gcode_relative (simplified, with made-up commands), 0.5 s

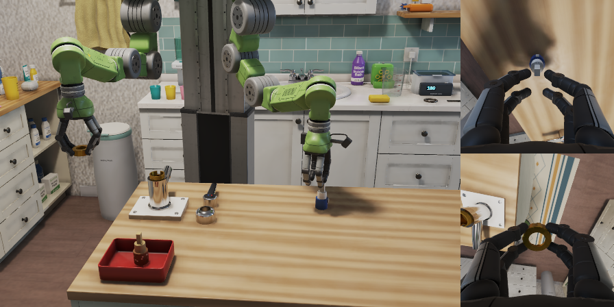R 553 -164 200, 0 0 -100, 41 -91 0, 27, tips 19 -21 146, 18 21 146, -18 23 145, -18 -24 146. L 337 453 86, 0 0 -100, 99 -15 0, 20, tips 18 18 147, 18 -18 147, -18 -18 146, -18 18 147. Base. Camera 1562 591 633, -89 -29 -36, -30 95 -2

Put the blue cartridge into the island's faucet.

T1 G91 G1 X0.0 Y0.0 Z0.0 A0.0 B0.0 C0.0 S11.8
T1 M100 (index) 1.0 0.0 -0.9
T1 M100 (ring) 0.0 1.0 0.0
T2 G91 G1 X-0.5 Y0.5 Z-12.4 A-0.1 B0.1 C0.0 S1.8
T2 M100 (thumb) 0.2 -7.3 0.0
T2 M100 (index) 0.0 6.2 0.1
T2 M100 (middle) 0.0 4.9 0.0
T2 M100 (ring) 0.0 -6.9 0.1
